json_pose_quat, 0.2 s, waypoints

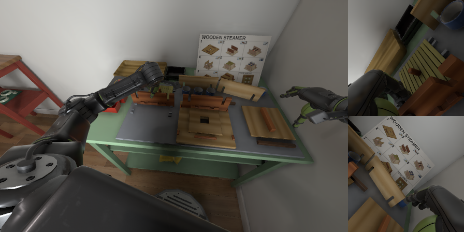R 520 -267 194, 34 -3 -94, 89 34 31, 96, tips 15 -12 123, 21 106 124, 4 106 125, -13 107 122, -28 104 102. L 526 311 89, -8 32 -95, -97 -25 0, 10, tips 15 -34 125, 24 -58 126, 7 -59 126, -10 -40 66, -21 -39 60. Base. Head 20 51. Camera 94 26 522, 59 22 -77, 35 -94 0
{"right": {"position": [0.520, -0.267, 0.194], "rotation": [0.151, 0.570, 0.803, 0.087], "gripper": 0.096, "thumb": [0.015, -0.012, 0.123], "index": [0.021, 0.106, 0.124], "middle": [0.004, 0.106, 0.125], "ring": [-0.013, 0.107, 0.122], "little": [-0.028, 0.104, 0.102]}, "left": {"position": [0.526, 0.311, 0.089], "rotation": [0.101, -0.781, 0.603, 0.131], "gripper": 0.010, "thumb": [0.015, -0.034, 0.125], "index": [0.024, -0.058, 0.126], "middle": [0.007, -0.059, 0.126], "ring": [-0.010, -0.040, 0.066], "little": [-0.021, -0.039, 0.060]}, "base": [0.000, 0.000, 0.000], "head": [0.356, 0.885]}

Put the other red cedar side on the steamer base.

{"left": {"position": [0.526, 0.311, 0.093], "gripper": 0.000, "thumb": [0.017, -0.056, 0.115], "index": [0.022, -0.047, 0.121], "middle": [0.006, -0.049, 0.120], "ring": [-0.010, -0.040, 0.063], "little": [-0.021, -0.039, 0.058]}}
